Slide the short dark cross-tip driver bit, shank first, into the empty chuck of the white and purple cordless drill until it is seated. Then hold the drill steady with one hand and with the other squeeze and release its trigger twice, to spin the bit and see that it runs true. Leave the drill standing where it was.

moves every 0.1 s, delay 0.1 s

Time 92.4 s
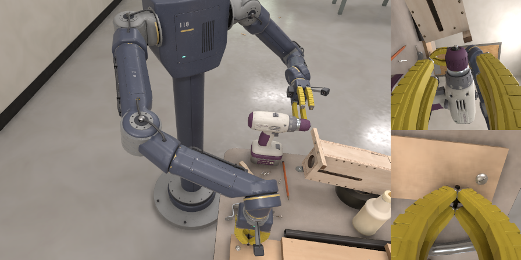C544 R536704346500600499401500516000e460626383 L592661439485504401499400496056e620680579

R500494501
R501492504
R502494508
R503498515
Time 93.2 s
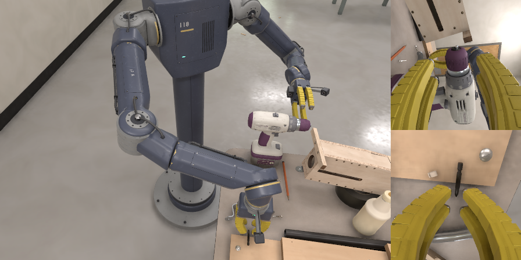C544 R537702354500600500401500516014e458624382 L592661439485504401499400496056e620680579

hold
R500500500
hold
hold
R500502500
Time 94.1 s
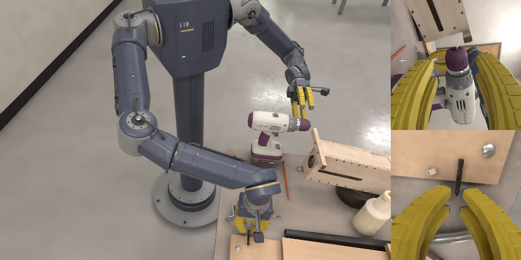C544 R537705355500600500401500516014e458625382 L592661439485504401499400496056e620680579

R500505501
R500502500
hold
hold
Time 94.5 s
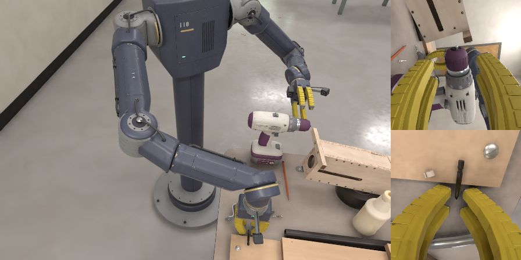C544 R537707355500600500401500516014e458627383 L592661439485504401499400496056e620680579

hold
R500500501500500500486
hold
R500500501
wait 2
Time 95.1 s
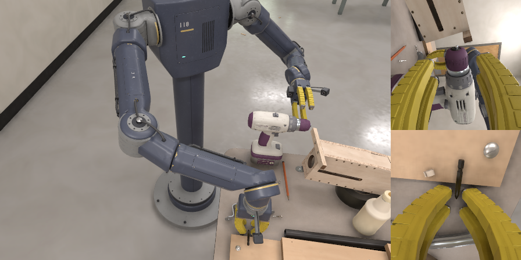C544 R537707355500600500401500516008e458627383 L592661439485504401499400496056e620680579

hold
hold
R500500500500500500506
hold
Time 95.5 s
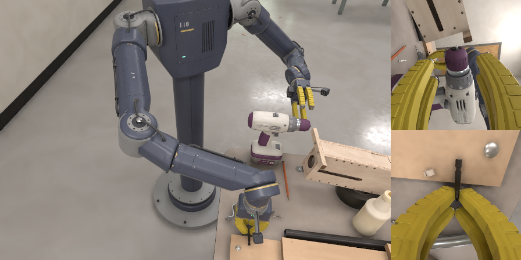C544 R537707355500600500401500516000e458627383 L592661439485504401499400496056e620680579

hold
hold
hold
hold
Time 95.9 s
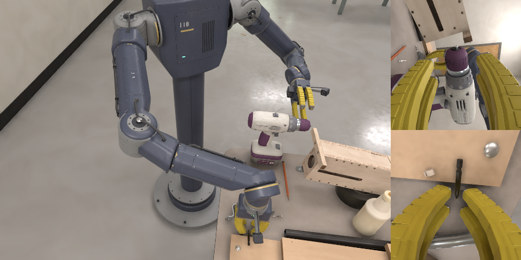C544 R537707355500600500401500516013e458627383 L592661439485504401499400496056e620680579

R500499500
R500498500
R500497500
hold
hold
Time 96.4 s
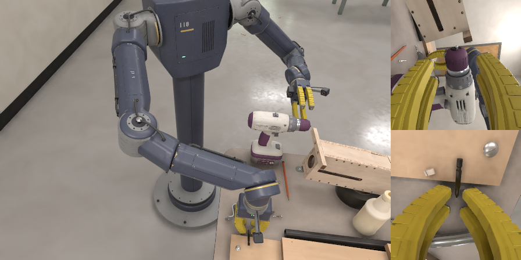C544 R537706356500600500401500516013e458627383 L592661439485504401499400496056e620680579

hold
R500500500500500500487
hold
hold
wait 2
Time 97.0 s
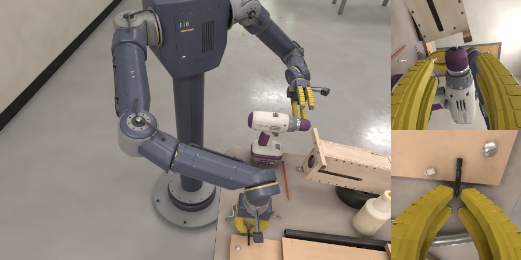C544 R537706356500600500401500516004e458626382 L592661439485504401499400496056e620680579

hold
hold
hold
hold
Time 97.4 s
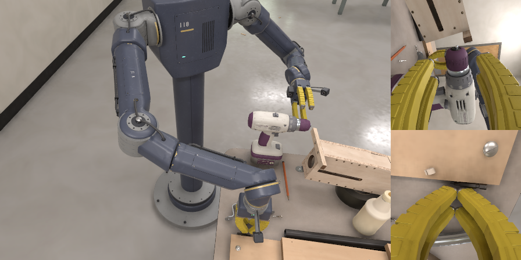C544 R537706356500600500401500516000e458626382 L592661439485504401499400496056e620680579

hold
hold
hold
R500495500500500500540
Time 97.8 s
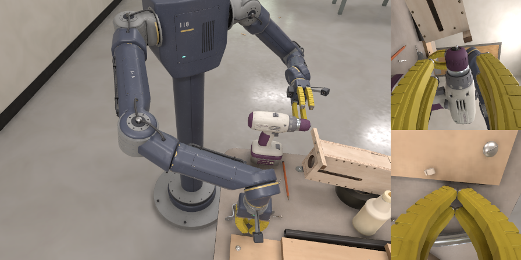C544 R537706356500600500401500516000e458626382 L592661439485504401499400496056e620680579

R500489500500500500540
R500480499500501500540
R499474499500502500540
R497473498500506500540
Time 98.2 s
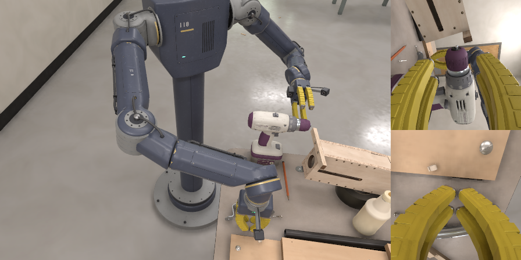C544 R537700355500600500401500517008e457624382 L592661439485504401499400496056e620680579

R494475497500511500540
R492477495501515500540
R491478494500517500540
R491479494500519500540
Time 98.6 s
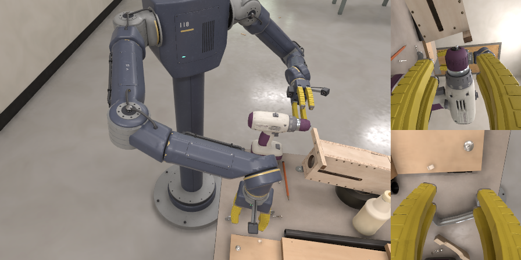C544 R535690354500600500405500532061e454617381 L592661439485504401499400496056e620680579

R491478494500519501540
R491478494501519500528
R491478493501518500500
R490478493500519500500
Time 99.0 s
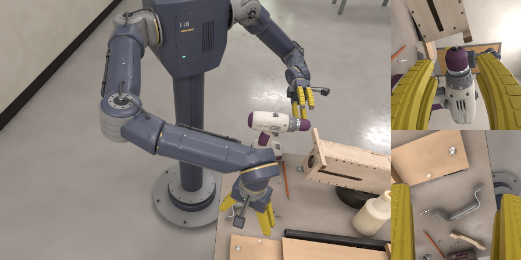C544 R531681351500600500418500557110e451609380 L592661439485504401499400496056e620680579

R491478494500519501500
R491478494500518500500
R491479493501518500500e495479501
R491479493500519500500
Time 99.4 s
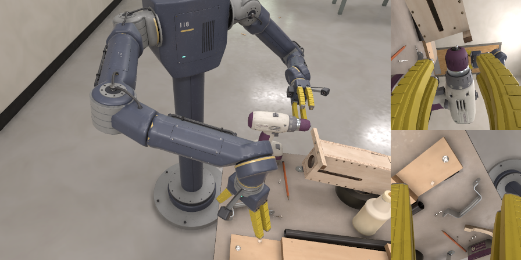C544 R527672348500600500436500576110e448602379 L592661439485504401499400496056e620680579

R491478494500519500500
R490478494500519500500
R490478493500518501500
R492479494501518501500
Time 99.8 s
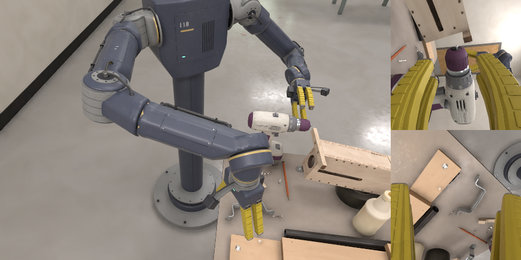C544 R523663346500600500459500591110e445594380 L592661439485504401499400496056e620680579

R493481495501516500500
R493486496500512500500
R495491497500508500500
R498495499
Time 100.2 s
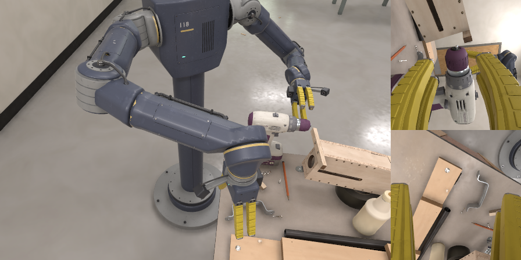C544 R520656344500600500478500598110e443588381 L592661439485504401499400496056e620680579

hold
R500500500
hold
R501501500500500500460
R502503501500498500460
R504507501500495500460
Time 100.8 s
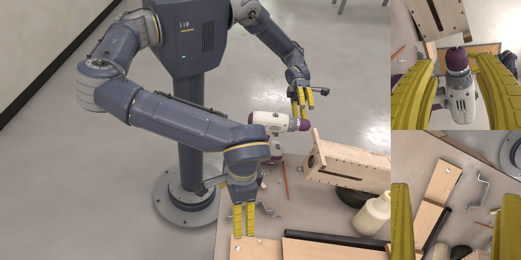C544 R520655343500600500480500598110e443587381 L592661439485504401499400496056e620680579

R508513503500489500500
R511518504500485500500
R513521505499482500460
R514523505500481500460
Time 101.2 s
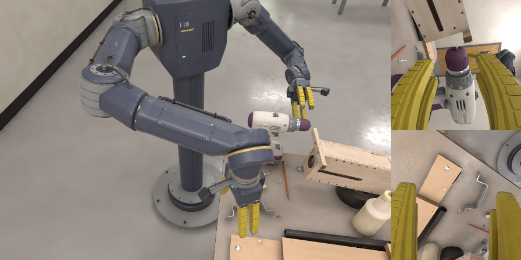C544 R523659344500600501470500595098e446591380 L592661439485504401499400496056e620680579

R515523505500480500460
R514523505500481500460
R514522505499481499460
R514523505499481499460
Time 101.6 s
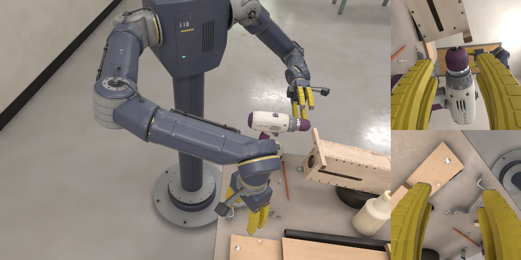C544 R529669347500600501442499582062e451599380 L592661439485504401499400496056e620680579

R514523505500481500460e513517501
R514523505500481500464e514516501
R515522505500480500500
R514523505500481500500
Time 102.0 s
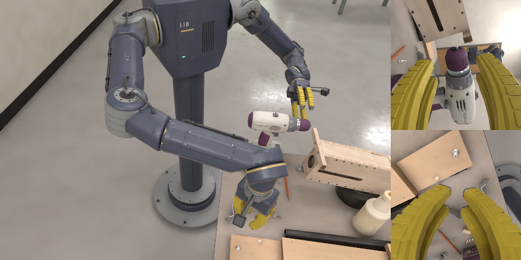C544 R535679349500600500422499563009e456606380 L592661439485504401499400496056e620680579

R514523505500481499500
R514523505499481499500
R514523505499481500500
R514523505500482500500
